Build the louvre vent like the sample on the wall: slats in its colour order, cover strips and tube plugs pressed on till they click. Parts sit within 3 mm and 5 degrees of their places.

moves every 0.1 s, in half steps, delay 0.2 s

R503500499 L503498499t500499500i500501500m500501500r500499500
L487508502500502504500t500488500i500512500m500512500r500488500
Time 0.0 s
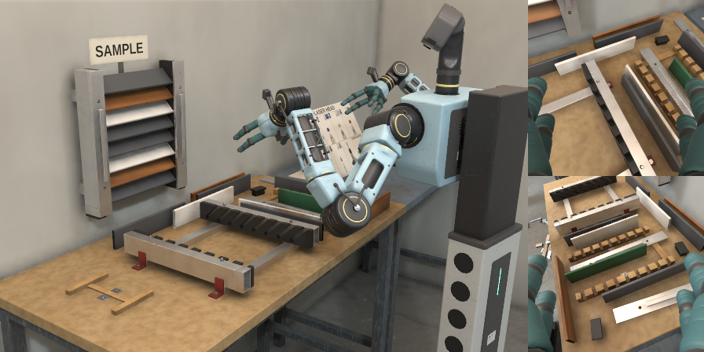C517 R583595760432548444443513581112t519434631i519566631m481566631r481434631e676613763 L499598648465561571588495547112t519566631i519434631m481434631r481566631e550625574

L466520506500506512500
L436538513498510522500t500489500i500511500m500511500r500489500
R501498498 L410554518495514532500t500489500i500511500m500511500r500489500
L392566522491516539500t500489500i500511500m500511500r500489500
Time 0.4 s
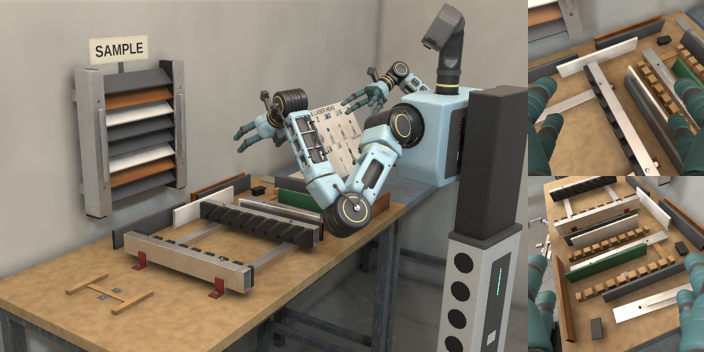C517 R583595760432548444443513581112t519434631i519566631m481566631r481434631e677613763 L495600649464559572589499545093t519554631i519445631m481445631r481555631e550625575

L386574523486516543500t500489500i500511500m500511500r500489500
L387576521479516543500t500489500i500511500m500511500r500489500
L393574520474514543500t500489500i500511500m500511500r500489500
L400568520471514541500t500489500i500511500m500511500r500489500
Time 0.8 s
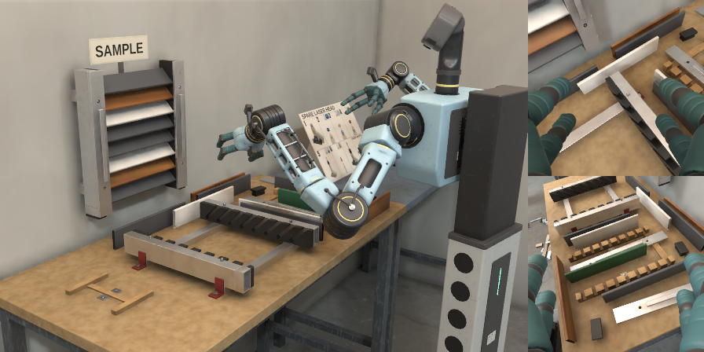C517 R583595760432548444443513581112t519434631i519566631m481566631r481434631e676613763 L477611653459556572591521536068t519541631i519457631m481457631r481543631e549625576

L407566519468514539500t500488500i500511500m500511500r500489500e460464501
L413562518466514538500t500495500i500511500m500511500r500489500
L418560516465514535500t500495500i500505500m500505500r500495500
L423556517463514534500i500505500m500505500r500495500
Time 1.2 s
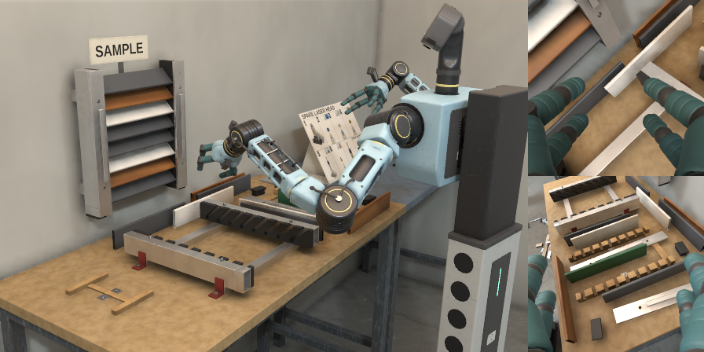C517 R583595760432548444443513581112t519434631i519566631m481566631r481434631e677613763 L461622657453558567587544523043t519528632i519469632m481469632r481531632e543621577

L426554514462516533500t500491498i500511497m500511497r500489497
L429552514460516532500t500497499i500503499m500503499r500497499
L432552513461516530500t500501500
L435550512459516529500t500503501i500497501m500497501r500503501
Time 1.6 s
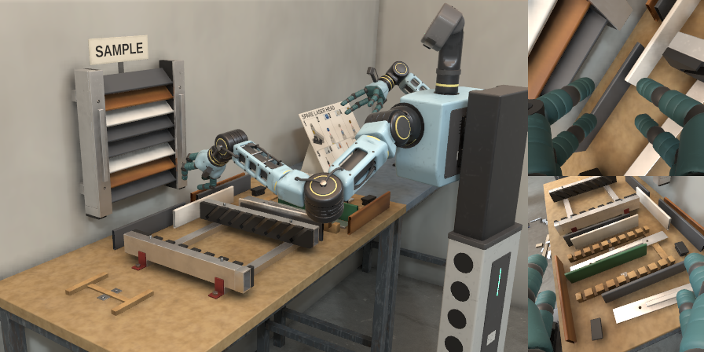C517 R583595760432548444443513581112t519434631i519566631m481566631r481434631e677613763 L449631660448561559579562505028t519522630i519478630m481478630r481522630e535613578

L437548509459516529500
L439546508459516527500
L439546508459518527500
L447542510462516524500
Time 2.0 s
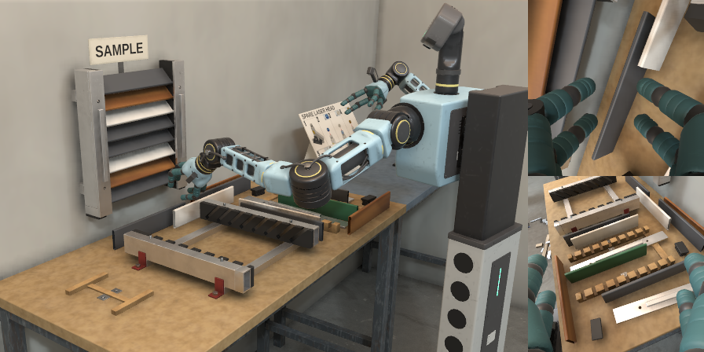C517 R583595760432548444443513581112t519434631i519566631m481566631r481434631e677613763 L439639662443565551568572484034t519525631i519475631m481475631r481525631e528608583

L456536511466514522500
L471524510476510516500
L484514507485506510500
hold
